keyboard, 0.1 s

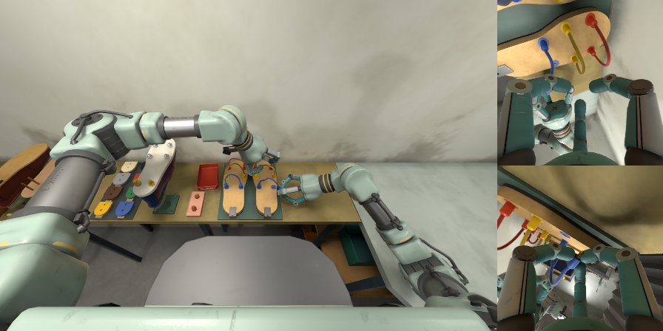R 118 530 329, -78 60 17, -15 9 -99, 10, tips 0 -17 132, 8 5 132, -11 7 131. L 60 439 397, 48 84 25, -32 -9 94, 29, tips 0 23 132, 20 -11 133, -20 -11 133. Base. Head 0 49. Camera 582, 0 75 66, 100 0 0

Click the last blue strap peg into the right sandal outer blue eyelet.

R> x10 thumb 0 -2 2 index 0 2 2 middle 0 1 1
